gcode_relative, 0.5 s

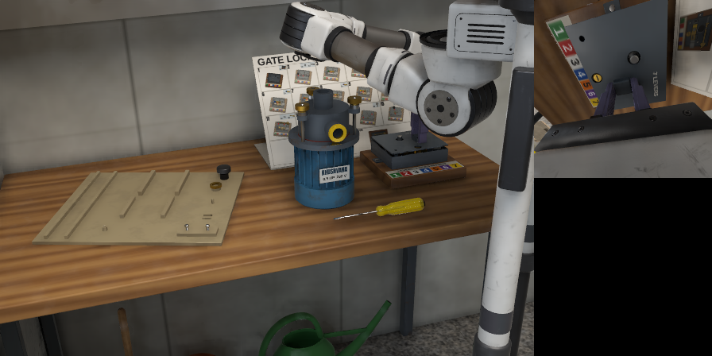R 418 -425 87, 0 0 -100, 69 -73 0, 28. Base. Camera 10 1050 663, 46 -79 -41, -88 -48 -5

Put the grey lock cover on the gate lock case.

G91 G1 X0.1 Y0.0 Z-8.0 A0.0 B0.0 C0.0 S0.0
